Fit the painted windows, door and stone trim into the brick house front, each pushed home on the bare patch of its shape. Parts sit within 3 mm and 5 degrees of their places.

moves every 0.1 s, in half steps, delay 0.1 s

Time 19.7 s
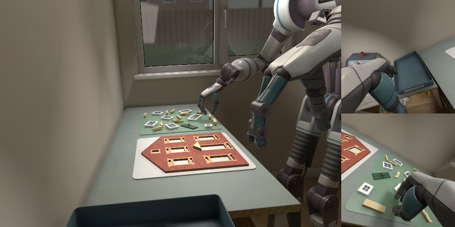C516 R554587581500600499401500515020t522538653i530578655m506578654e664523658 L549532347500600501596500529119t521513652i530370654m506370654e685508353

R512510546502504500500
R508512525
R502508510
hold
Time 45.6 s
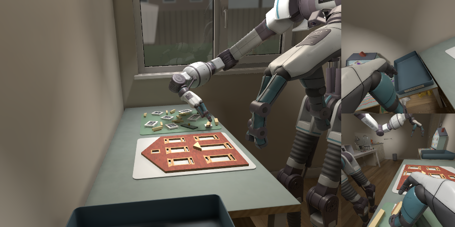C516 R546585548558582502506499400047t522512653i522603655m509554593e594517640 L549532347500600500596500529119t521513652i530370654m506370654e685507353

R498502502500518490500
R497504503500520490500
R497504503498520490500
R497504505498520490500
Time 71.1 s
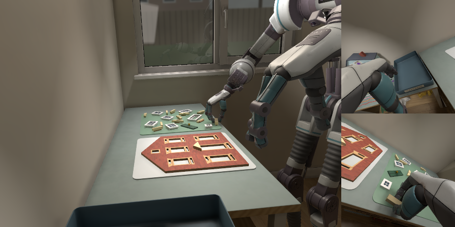C516 R561595564501600500401501513013t522541653i530575655m506574654e641516661 L549532347500600500596500529119t521513652i530370654m506370654e685507353

hold
R500498500
R500484500
R499466496e486482511
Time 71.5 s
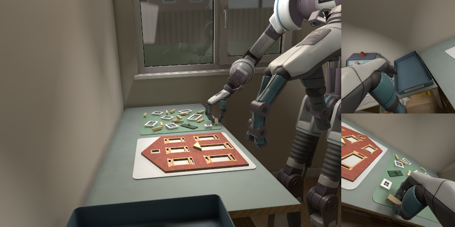C516 R561594564501600500401501513013t522541653i530574654m506574654e641516661 L549532347500600500596500529119t521513652i530370654m506370654e685507353

R499452478500498500500
R500452453500496500500
R497464423500494500500
R498482400500492500500
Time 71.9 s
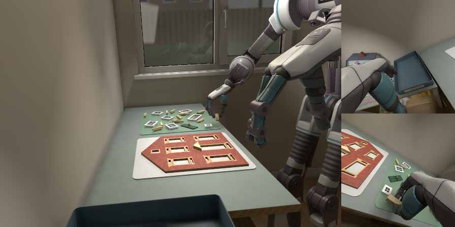C516 R561585558500600500401500511013t522541653i530574654m506574654e638516661 L549532347500600500596500529119t521513652i530370654m506370654e684507353

R498496388500490500500e475600413
R497500386500490502500e471592408
R496500388498490502500e469582405
R498500388498490500500e470576402
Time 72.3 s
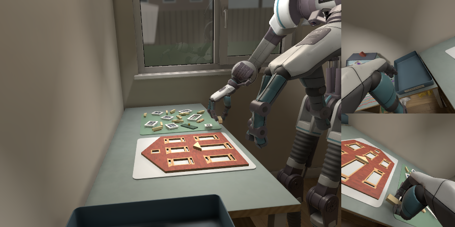C516 R560584535500600500400500504013t522541653i530574654m506574654e633535644 L549532347500600500596500529119t521513652i530370654m506370654e684507353

R498500388498490500500e468568401
R496498388498490502500e467560399
R498502390500490500500e469552398
R498502388498492500500e469546398
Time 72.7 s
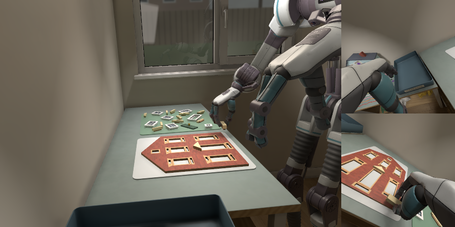C516 R559584512499600500400499497013t522541653i530574654m506574654e626550624 L549532347500600500596500529119t521513652i530370654m506370654e684507353

R498498388498492500500e469538398
R500506391498490500500e472534404
R498512406498492502500e480524418
R499522429498494502500
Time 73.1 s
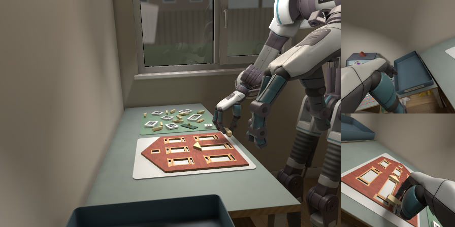C516 R559585489499600499400499491013t522541653i530574654m506574654e620558603 L549532347500600500596500529119t521513652i530370654m506370654e684507353

R499524457498496500500
R500524484m501493497
R500516498
hold
